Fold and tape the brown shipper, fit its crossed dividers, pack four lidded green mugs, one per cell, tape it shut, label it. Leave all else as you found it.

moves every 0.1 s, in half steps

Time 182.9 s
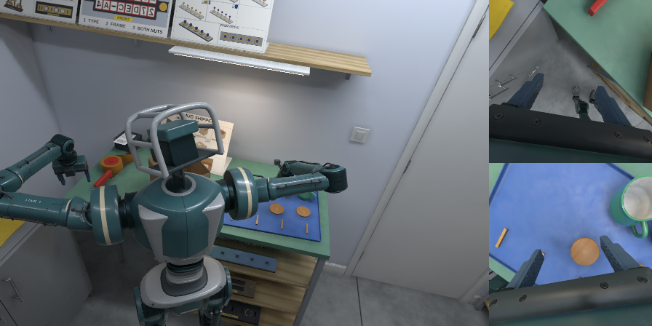C536 R564751530480594529583501556092e594661453 L350721496493598519595500532083e334670412

R552538478498516498500
hold
hold
R498500500
R500506500
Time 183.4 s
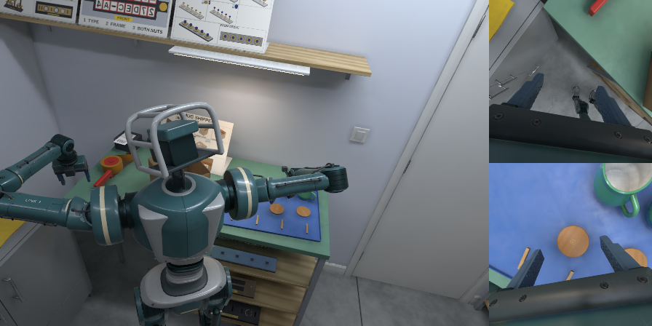C536 R570756528483594530586500550092e594660452 L349721496493598519595500532083e334670412

R500528502
R501554504
R502568502
R500566500
R500552500
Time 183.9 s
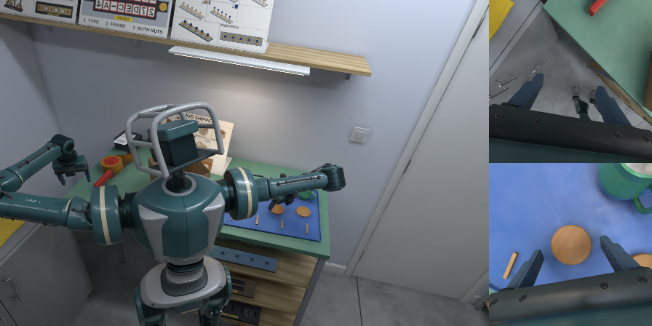C536 R571769528482594529586500551092e595666460 L350721496493598519595500532083e334670412

R500534500
R500516500
hold
hold
R500500500500502500472
